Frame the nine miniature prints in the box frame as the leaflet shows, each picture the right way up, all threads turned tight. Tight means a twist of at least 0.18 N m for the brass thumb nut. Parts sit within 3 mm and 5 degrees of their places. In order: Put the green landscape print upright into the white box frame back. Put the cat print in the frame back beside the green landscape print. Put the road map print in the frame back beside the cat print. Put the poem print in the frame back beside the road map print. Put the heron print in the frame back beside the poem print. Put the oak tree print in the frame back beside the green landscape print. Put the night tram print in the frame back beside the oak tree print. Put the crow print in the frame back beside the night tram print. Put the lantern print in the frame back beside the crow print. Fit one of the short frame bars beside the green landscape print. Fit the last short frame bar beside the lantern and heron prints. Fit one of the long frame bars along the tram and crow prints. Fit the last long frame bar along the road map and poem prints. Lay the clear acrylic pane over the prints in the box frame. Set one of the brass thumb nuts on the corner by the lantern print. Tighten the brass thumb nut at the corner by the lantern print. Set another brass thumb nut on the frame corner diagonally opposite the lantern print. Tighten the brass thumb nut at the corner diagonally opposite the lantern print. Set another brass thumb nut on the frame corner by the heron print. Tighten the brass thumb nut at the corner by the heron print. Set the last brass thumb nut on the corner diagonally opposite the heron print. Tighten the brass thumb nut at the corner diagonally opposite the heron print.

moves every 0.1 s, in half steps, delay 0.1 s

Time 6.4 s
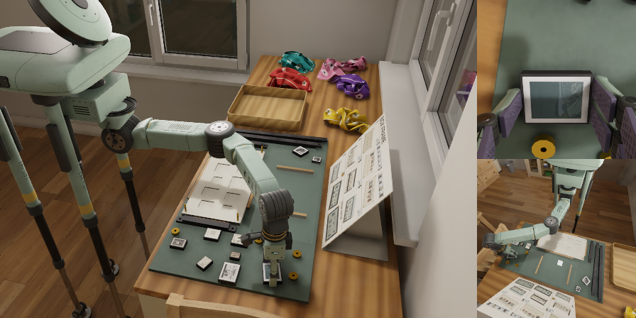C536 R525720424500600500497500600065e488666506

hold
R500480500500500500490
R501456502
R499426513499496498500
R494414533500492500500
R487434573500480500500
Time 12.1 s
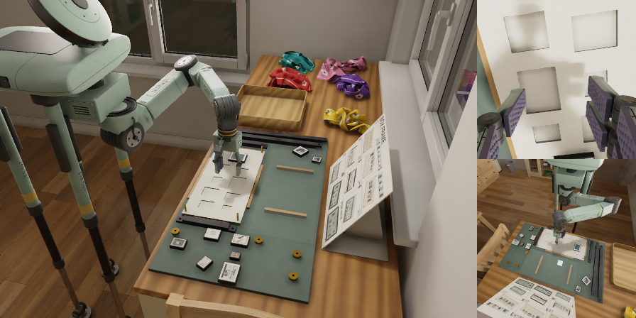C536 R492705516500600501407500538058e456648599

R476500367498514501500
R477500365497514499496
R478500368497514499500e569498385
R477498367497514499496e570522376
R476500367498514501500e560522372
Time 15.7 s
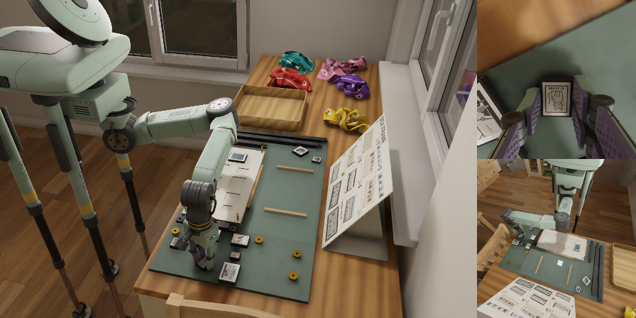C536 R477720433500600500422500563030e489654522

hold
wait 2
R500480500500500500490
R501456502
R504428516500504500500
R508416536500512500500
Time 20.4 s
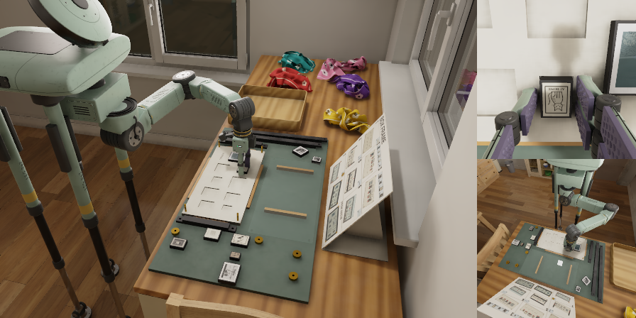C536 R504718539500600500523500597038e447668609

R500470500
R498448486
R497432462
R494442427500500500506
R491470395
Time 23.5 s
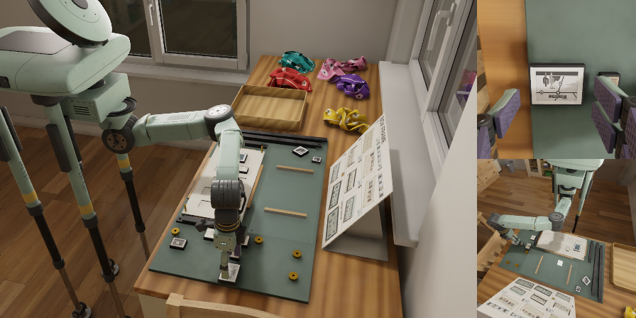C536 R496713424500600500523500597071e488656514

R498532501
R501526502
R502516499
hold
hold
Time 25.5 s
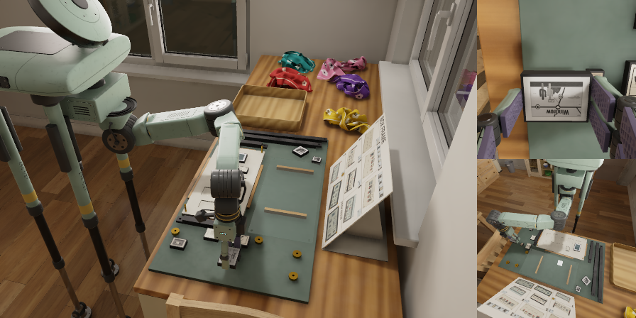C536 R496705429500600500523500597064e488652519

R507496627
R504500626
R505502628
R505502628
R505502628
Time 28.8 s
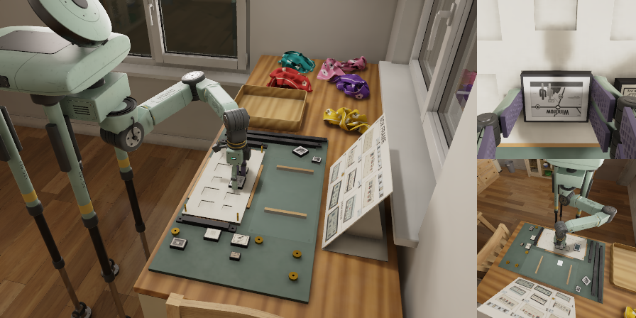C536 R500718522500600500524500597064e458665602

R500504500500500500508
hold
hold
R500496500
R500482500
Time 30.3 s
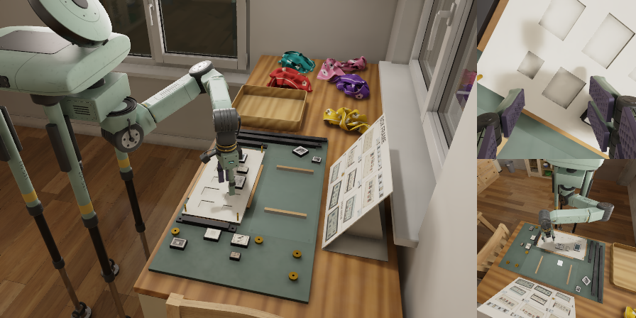C536 R492705496500600501460500591063e470648584

R472500406498432501497e543492420
R472500406498430501500e544506417
R473502407499432498497e540508414
R473506407499432498500e531498413
R476512421500440500500e524502423
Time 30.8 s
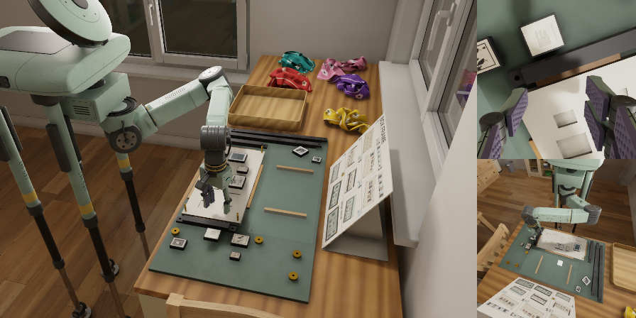C536 R485705471500600501414500550055e482645561

R483518449498460501500e521522450
R494524481e515534485
R499520498e508526499
R500512500
R500506500
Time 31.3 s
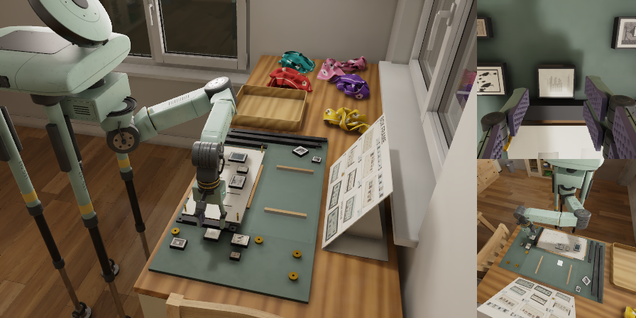C536 R481709460500600500403500524055e486649550

R500504500500498500500
hold
hold
hold
R500512500
R500524500
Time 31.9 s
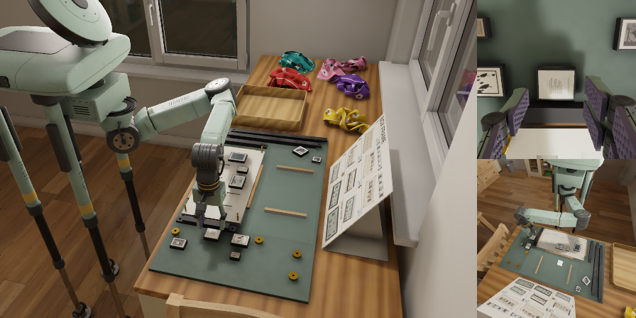C536 R481710460500600500403500523055e486650550

R500534500
R500534500
R500532500
R500526500
R500516500
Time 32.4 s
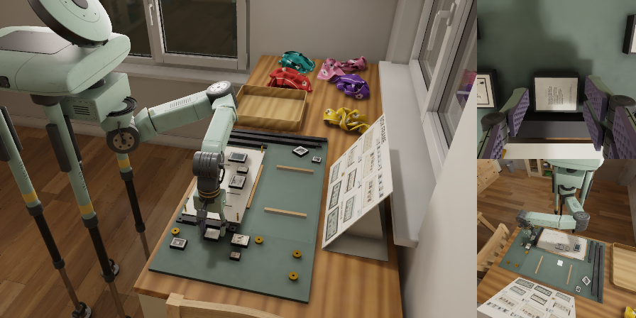C536 R481718460500600500403500523055e487653550

hold
R500500500
R500500500500500500487
hold
hold
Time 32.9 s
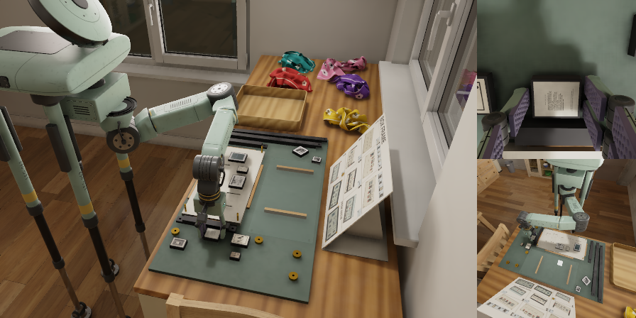C536 R481720460500600500403500523051e488654550

hold
hold
R500500500500500500492
hold
hold
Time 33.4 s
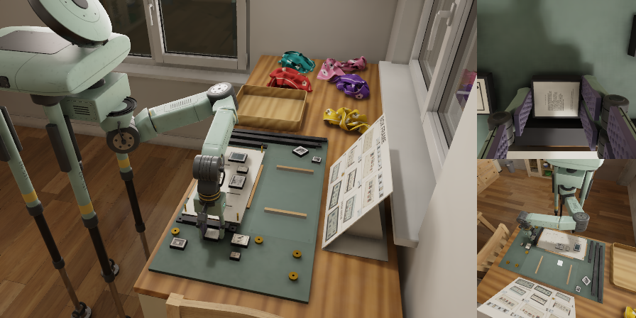C536 R481720460500600500403500523047e488654550

R500484500500502500490
R501464502
R503436507500500500500
R505424517
R517436551
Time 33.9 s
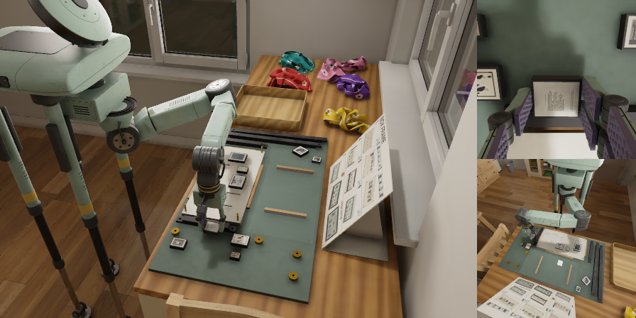C536 R482711461500600500403500524047e487651551

R530464587
R539486610
R538496614
R538502614
R537504610
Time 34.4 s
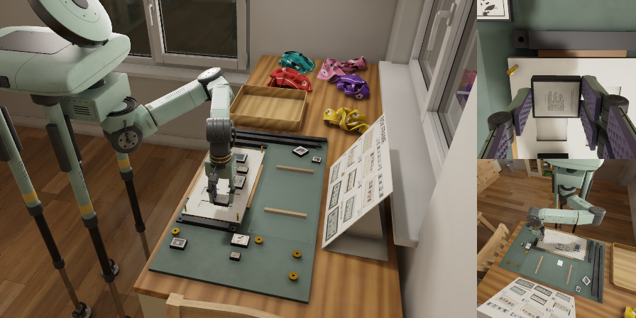C536 R489704485500600499403500524047e478649572

R531516591
R522528564
R513532536
R503528514
R500520500
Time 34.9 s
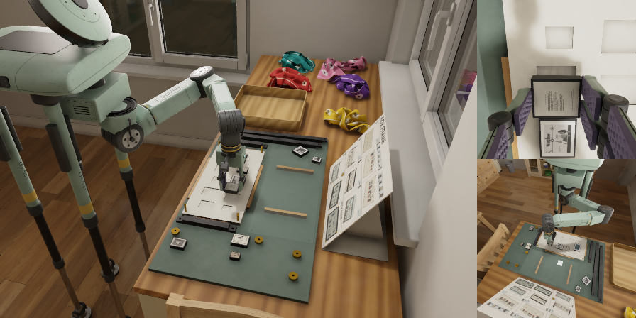C536 R495709502499600500403500524047e469655589

R499512498
R500504500
R500502500
hold
hold
hold
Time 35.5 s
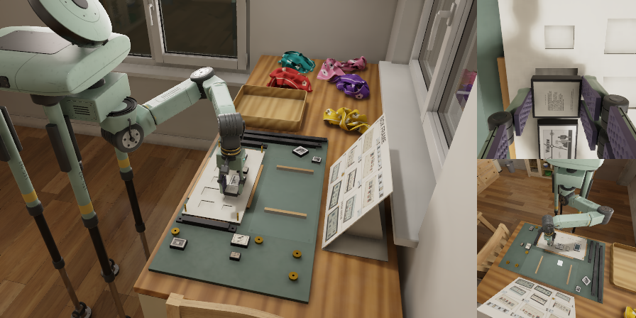C536 R495711502500600500403500524047e469656589

R500512500
R500526500
R499528498
R499520498
R500516500
R501516502
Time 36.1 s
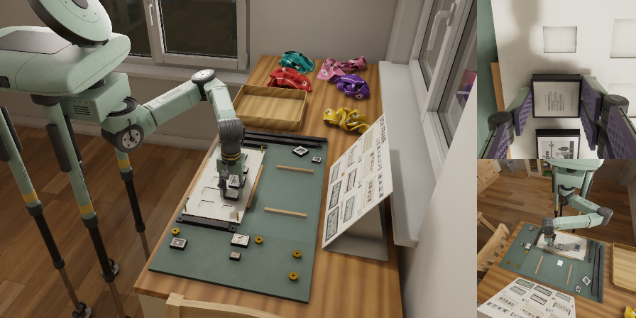C536 R495716502500600500403500524047e470658589

hold
hold
R500504500500500500510
R500504500500500500508
hold
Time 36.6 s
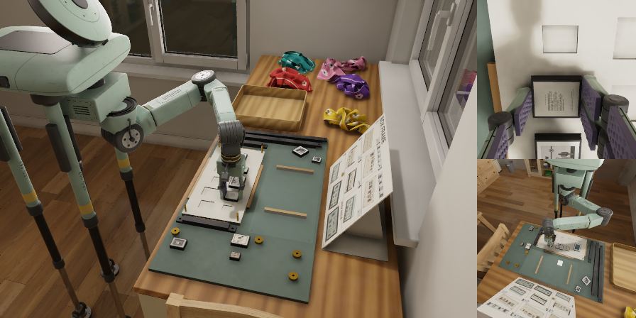C536 R495718502500600500403500524047e470659589

hold
R500496500
R500482500
R499464498
R500442485
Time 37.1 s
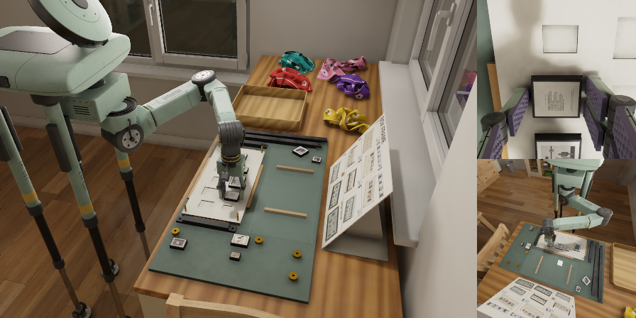C536 R495717502500600500403500524055e470659589

R501432467500500500496
R506452430
R507478397500500500493
R507496380
R507500380500500500497
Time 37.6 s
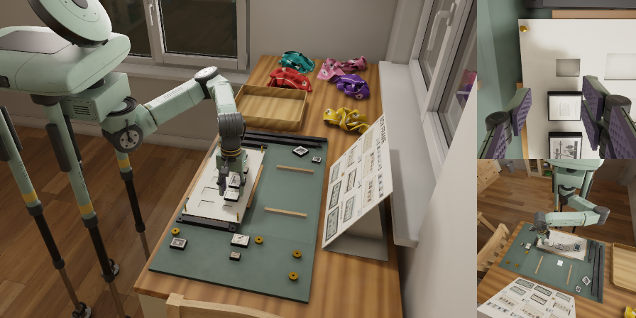C536 R496705489500600500403500524048e476651577

R507500376e546500386
R508502378499500498497
R507502376
R507502380
R506506394
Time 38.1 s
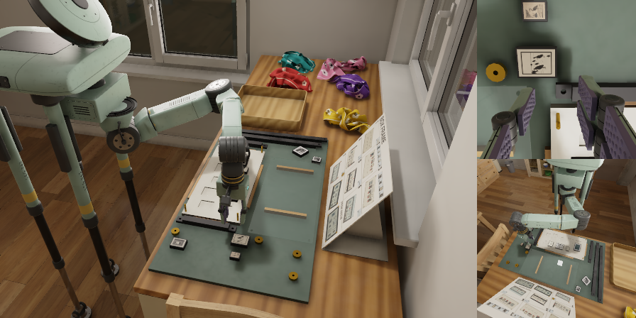C536 R498705458499600501403499524042e487650547

R505514413
R505522448
R503524477497500499497
R503520497
R500512500
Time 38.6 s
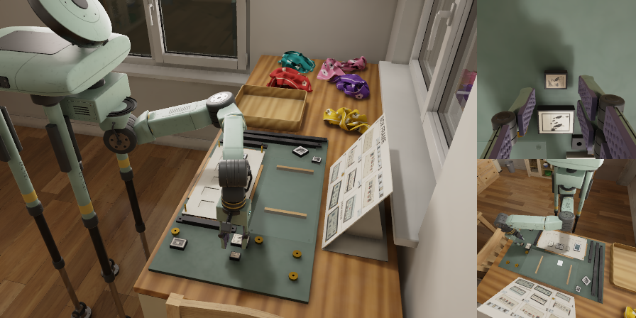C536 R499708439500600501403499524041e489652529

R500506500
hold
hold
hold
R500512500
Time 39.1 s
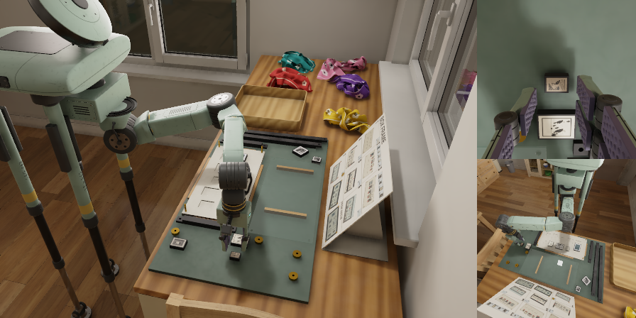C536 R499710439500600500403500524039e489653529

R500526500
R500536500
R500536500
R498532501
R498524501
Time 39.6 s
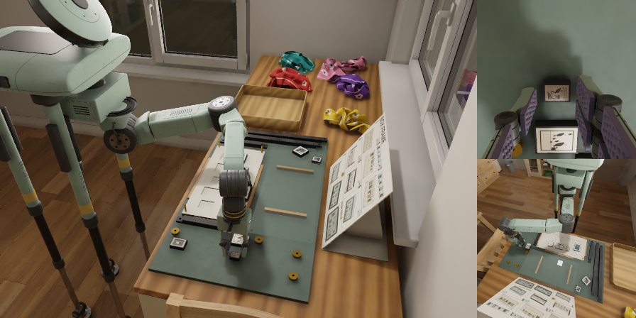C536 R499717439500600500403500524039e490656529

R500516500
hold
hold
hold
R500500500500500500484
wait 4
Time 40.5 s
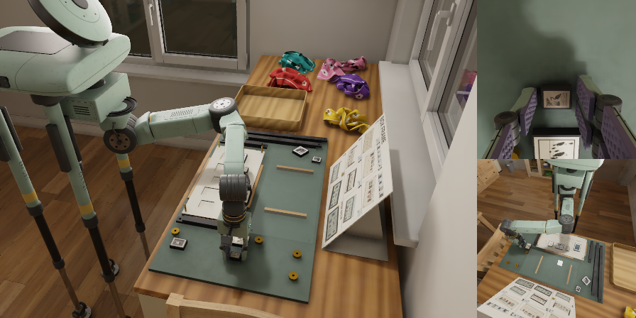C536 R499720439500600500403500524039e490658529

hold
hold
hold
hold
hold
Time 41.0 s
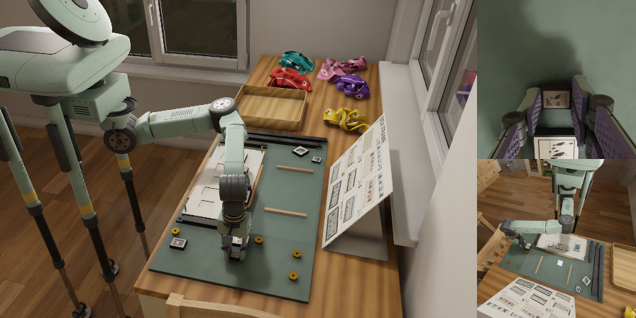C536 R499720439500600500403500524029e490658529

R500500500500500500492
hold
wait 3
R500480500500500500490
R499458503
R498432512
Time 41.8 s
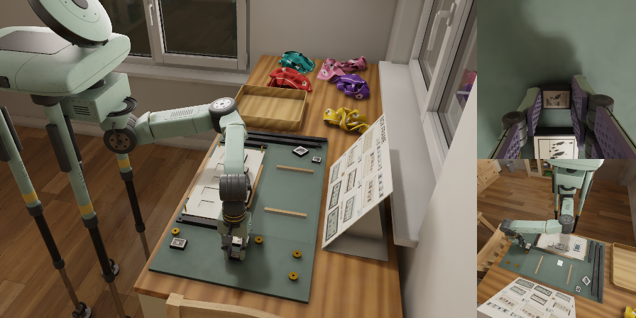C536 R499719439500600500403500524029e490657529

R496420528
R491440567
R484470604
R482492624
R480500629
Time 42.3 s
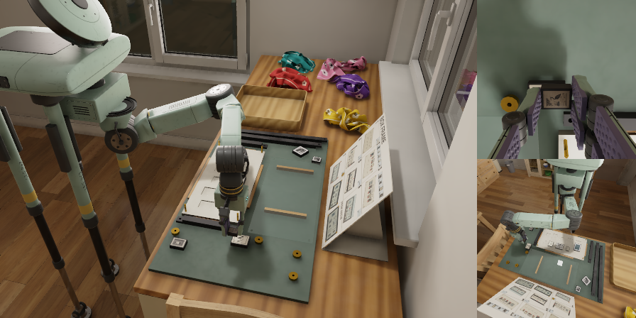C536 R497704452501600499403501524029e488649542

R480502629
R479504628
R482514609
R487526583e467522577
R494532548e483524542
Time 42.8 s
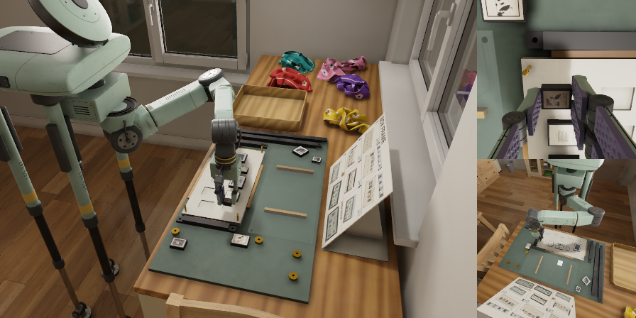C536 R492704483501600499403501524029e478650573

R499530518e497520514
R499522503
R499514498
hold
R500504500
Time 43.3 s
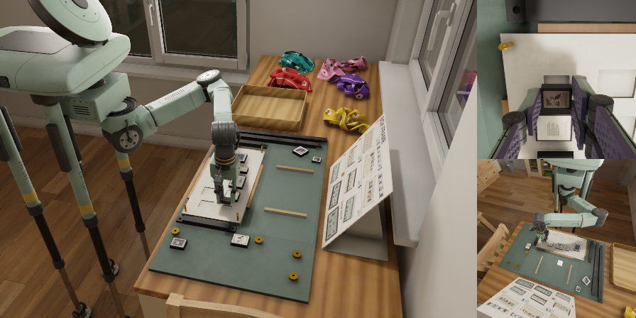C536 R491711489500600500403500524029e476654578

hold
hold
hold
R500512500
R500524500
R500528500
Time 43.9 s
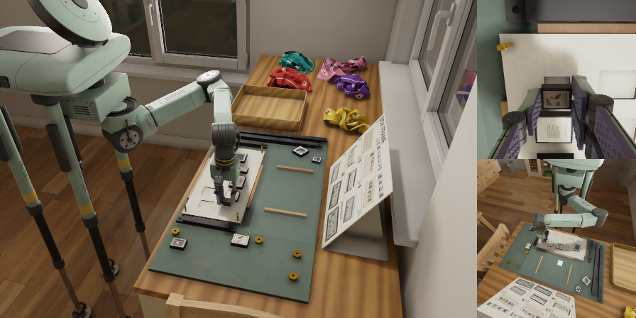C536 R491712489500600500403500524029e476655578

R500522500
R500518500
R500514500
R500510500
hold
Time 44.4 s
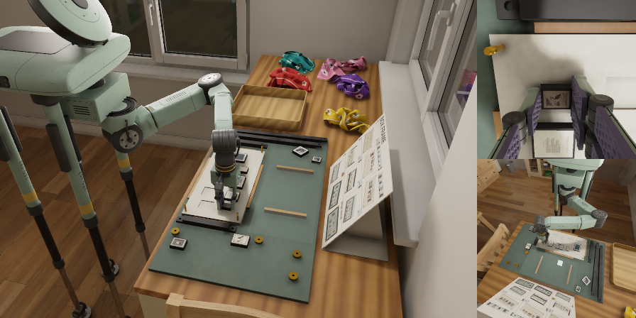C536 R491718489500600500403500524029e477658579

hold
R500504500500500500510
R500504500500500500508
hold
hold
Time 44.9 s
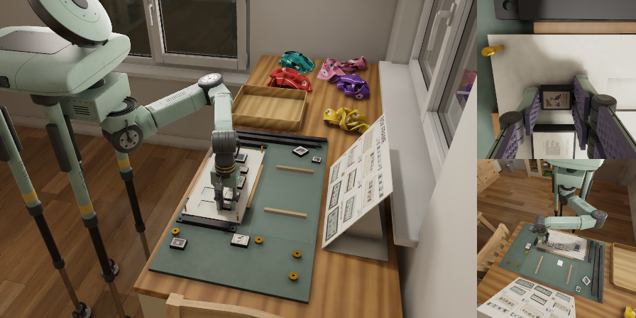C536 R491718489500600500403500524036e477658579

R500490500
R500472500
R508450510500498500500
R521432524500492500500
R541438548500484500503
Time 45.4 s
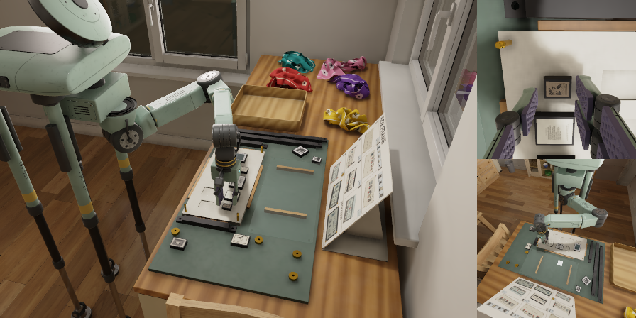C536 R492711490500600500403500523037e476655579

R563468574500476500500
R579494591500470500506
R584502598502466499500
R584500598502466499503
R584500598502466499500
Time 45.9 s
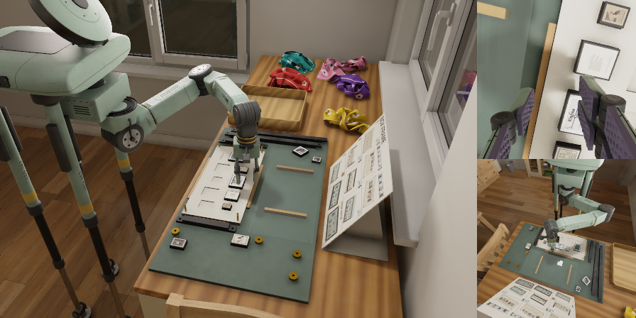C536 R510705511500600500400500498044e468653589

R584502598500468500500
R586502599500466500500
R585500597502468499505
R585500597502468499500
R586500599501466497504
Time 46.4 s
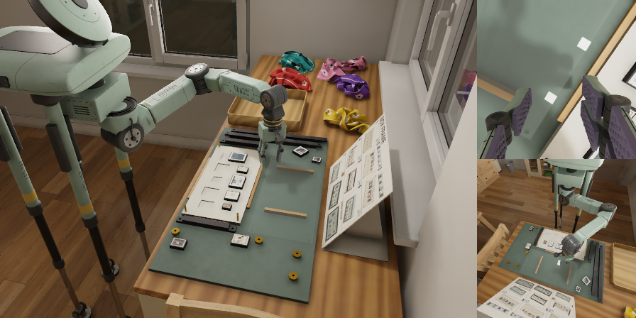C536 R532705537499600500405499469051e463655594

R585500597501466497500
R585500597501466497503
R585500597501466497500
R581504592502470499500
R572508581504474498500
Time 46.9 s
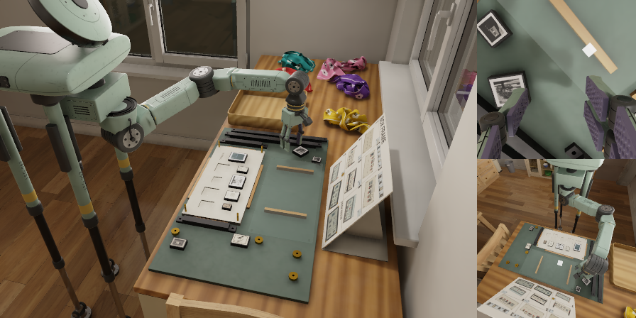C536 R553705562499600499418499442056e467656591

R555516560503478497500
R529522529
R512524508501496497503
R504516498502500499503
R502508499
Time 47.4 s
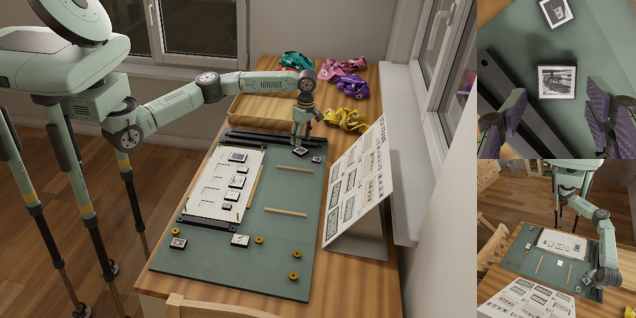C536 R562709573500600499426499432059e474659584

R502504499
hold
hold
hold
R497512499
R497524499
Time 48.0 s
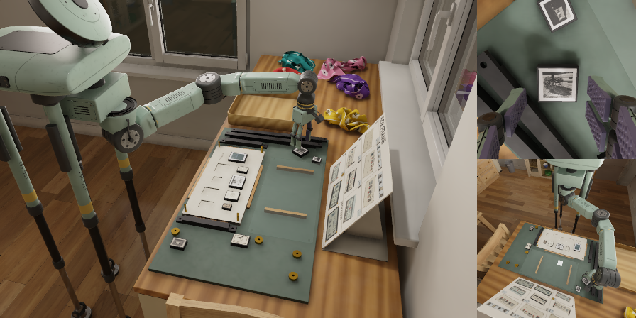C536 R563710573500600500426500433059e474659584

R498534501
R500536500
R500532500
R500526500
R500516500
